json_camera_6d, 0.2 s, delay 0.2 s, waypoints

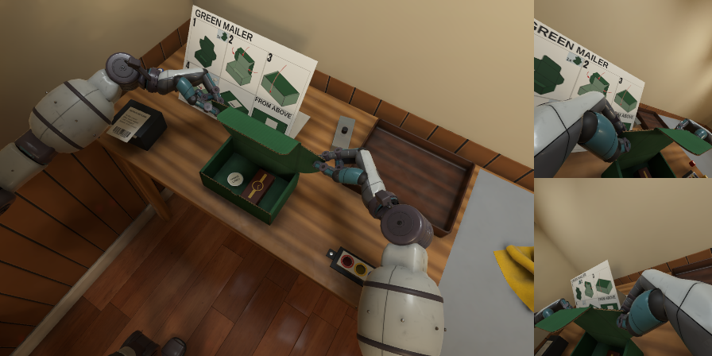R 134 -37 774, -83 -15 53, 42 -79 44, 0, tips 21 52 153, 25 69 154, 9 55 79. L -136 -191 859, 67 73 9, -65 65 -39, 0, tips 23 -48 152, 28 -65 155, 9 -56 78. Camera 832, 3 -49 -87
{"right": {"position": [0.134, -0.037, 0.774], "rotation": [-0.357, -0.591, -0.723, 0.423, -0.792, 0.440], "gripper": 0.000, "thumb": [0.021, 0.052, 0.153], "index": [0.025, 0.069, 0.154], "middle": [0.009, 0.055, 0.079]}, "left": {"position": [-0.136, -0.191, 0.859], "rotation": [0.347, -0.200, -0.916, -0.653, 0.650, -0.389], "gripper": 0.000, "thumb": [0.023, -0.048, 0.152], "index": [0.028, -0.065, 0.155], "middle": [0.009, -0.056, 0.078]}}

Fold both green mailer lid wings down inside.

{"right": {"position": [0.128, -0.029, 0.771], "rotation": [-0.322, -0.647, -0.691, 0.571, -0.715, 0.403], "gripper": 0.001, "thumb": [0.024, 0.074, 0.144], "index": [0.029, 0.048, 0.145], "middle": [0.009, 0.055, 0.079]}, "left": {"position": [-0.145, -0.182, 0.855], "rotation": [0.391, -0.255, -0.884, -0.507, 0.742, -0.438], "gripper": 0.000, "thumb": [0.027, -0.069, 0.144], "index": [0.029, -0.043, 0.145], "middle": [0.009, -0.056, 0.078]}}
